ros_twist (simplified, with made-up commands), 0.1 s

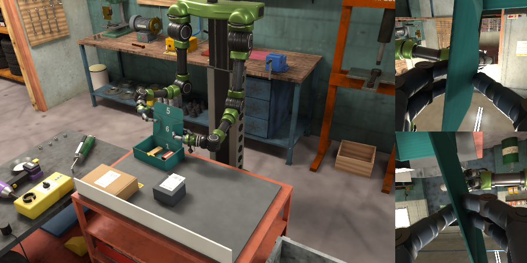R 508 -77 1017, 5 95 -29, -100 7 3, 2, tips 0 -10 143, 12 7 144, -12 12 145. L 515 76 984, -20 -98 -5, 97 -21 14, 21, tips 0 20 144, 12 -17 146, -12 -18 146. Base. Camera 1722 1178 1968, -67 -53 -52, -60 80 -4

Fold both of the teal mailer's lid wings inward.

right_twist: {linear: {x: 0.000, y: 0.000, z: 0.000}, angular: {x: 0.00, y: 0.00, z: 0.00}}
right_gripper: {position: 0.000}
right_thumb: {thumb_x: 0.000, thumb_y: 0.000, thumb_z: 0.000}
right_index: {index_x: 0.000, index_y: 0.000, index_z: 0.000}
right_middle: {middle_x: 0.000, middle_y: 0.000, middle_z: 0.000}
left_twist: {linear: {x: 0.011, y: 0.030, z: 0.002}, angular: {x: 0.00, y: 0.00, z: 0.00}}
left_gripper: {position: 0.034}
left_thumb: {thumb_x: 0.000, thumb_y: 0.018, thumb_z: 0.001}
left_index: {index_x: 0.000, index_y: 0.000, index_z: 0.000}
left_middle: {middle_x: 0.000, middle_y: -0.010, middle_z: -0.004}
cmd_vel: {linear: {x: 0.000, y: 0.000}, angular: {z: 0.00}}
